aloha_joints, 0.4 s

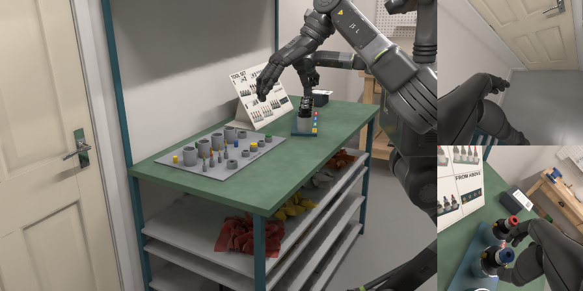R joints 122 99 -115 83 -133 93 -92, 263 -758 155, 1 -2 -100, -26 -97 2, 47, tips 15 16 125, 24 78 125, 6 77 125, -10 41 64, -22 40 57. L joints 125 60 -79 110 86 -106 60, 405 291 423, 0 0 -100, -97 -25 0, 96, tips 15 12 123, 21 -106 124, 4 -106 125, -13 -107 122, -28 -104 102. Torso joints 332. Base. Camera 437 1245 668, 13 -92 -37, -99 -12 -5
[2.175, 1.049, -1.372, 1.924, 1.505, -1.843, 1.054, 1.00, 0.015, 0.012, 0.123, 0.021, -0.106, 0.124, 0.004, -0.106, 0.125, -0.013, -0.107, 0.122, -0.028, -0.104, 0.102, 2.122, 1.736, -2.011, 1.454, -2.328, 1.618, -1.612, 0.48, 0.015, 0.016, 0.125, 0.024, 0.078, 0.125, 0.006, 0.077, 0.125, -0.010, 0.041, 0.064, -0.022, 0.040, 0.057, 0.332, 0.000, 0.000, 0.000]

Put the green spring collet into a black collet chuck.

[2.174, 1.050, -1.372, 1.923, 1.505, -1.843, 1.052, 1.00, 0.015, 0.012, 0.123, 0.021, -0.106, 0.124, 0.004, -0.106, 0.125, -0.013, -0.107, 0.122, -0.028, -0.104, 0.102, 2.210, 1.717, -2.038, 1.570, -2.324, 1.708, -1.611, 0.49, 0.015, 0.016, 0.125, 0.024, 0.077, 0.125, 0.006, 0.077, 0.125, -0.010, 0.041, 0.065, -0.022, 0.040, 0.058, 0.332, 0.000, 0.000, 0.000]
